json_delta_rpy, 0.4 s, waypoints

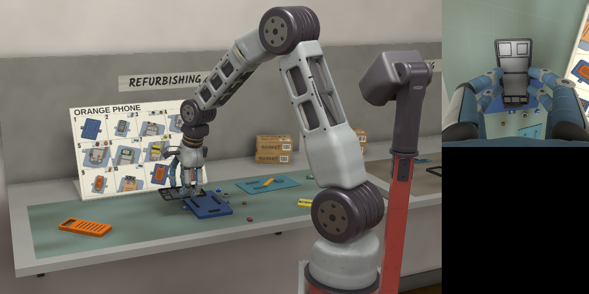R 758 -313 78, 21 -15 -97, 59 -77 24, 40, tips 18 -27 146, 18 29 146, -18 29 146, -18 -31 147. Base. Camera 437 1169 661, 14 -95 -29, -99 -14 1

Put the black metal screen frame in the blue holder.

{"arm": {"position": {"x": -18.7, "y": -20.6, "z": -0.2}, "rotation": {"roll": 6.9, "pitch": -2.2, "yaw": -32.1}, "grip": 0.20, "thumb": {"thumb_x": 0.0, "thumb_y": 8.0, "thumb_z": -2.0}, "index": {"index_x": 0.0, "index_y": -14.7, "index_z": -4.0}, "middle": {"middle_x": 0.0, "middle_y": -15.8, "middle_z": -4.0}, "ring": {"ring_x": 0.0, "ring_y": 18.0, "ring_z": -4.5}}, "base": {"forward": -0.1, "left": -0.1, "turn_left": 0.0}}
